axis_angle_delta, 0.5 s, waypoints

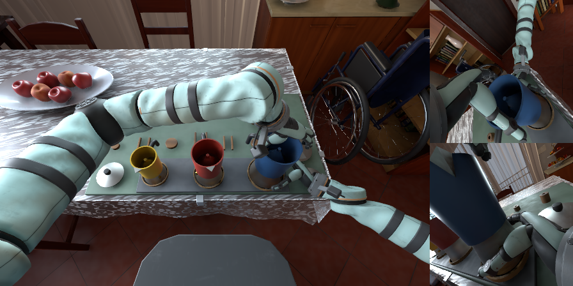R 370 -163 818, -1 97 -23, 100 1 0, 81, tips 13 -17 100, 18 98 100, 4 97 101. L 368 -159 940, 0 0 -100, -14 99 0, 81, tips 13 25 95, 17 -101 97, 3 -101 99. Head 0 49. Camera 152 -2 1319, 52 0 -85, 0 -100 0

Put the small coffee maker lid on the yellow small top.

right position: 0.0 -1.3 0.3; thumb: -0.1 -0.8 -0.4; index: 0.0 0.6 -0.5; middle: 0.0 0.7 -0.5
left position: 0.0 0.0 1.3; rotation: -0.37 0.06 -0.93 0.1; thumb: 0.0 -0.2 0.1; index: 0.0 0.0 0.0; middle: 0.0 -0.2 0.0
